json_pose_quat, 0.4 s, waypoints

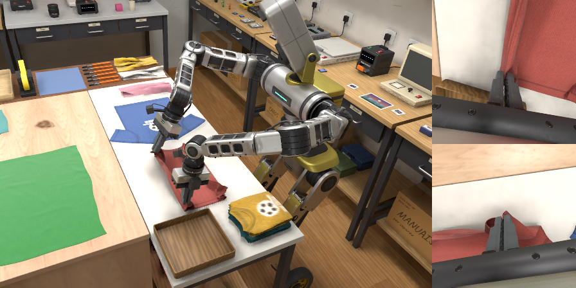R 570 -85 956, 48 5 -88, 10 -100 0, 3. L 551 143 895, 17 0 -98, -98 2 -17, 5. Base. Camera 905 961 1767, -39 -71 -58, -89 45 5
{"right": {"position": [0.570, -0.085, 0.956], "rotation": [0.011, -0.968, -0.048, -0.247], "gripper": 0.003}, "left": {"position": [0.551, 0.143, 0.895], "rotation": [0.063, -0.697, 0.712, -0.061], "gripper": 0.005}, "base": [0.000, 0.000, 0.000]}

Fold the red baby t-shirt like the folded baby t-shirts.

{"right": {"position": [0.532, -0.087, 0.965], "rotation": [0.005, -0.957, -0.017, -0.288], "gripper": 0.000}, "left": {"position": [0.540, 0.143, 0.899], "rotation": [0.107, -0.692, 0.706, -0.106], "gripper": 0.006}}
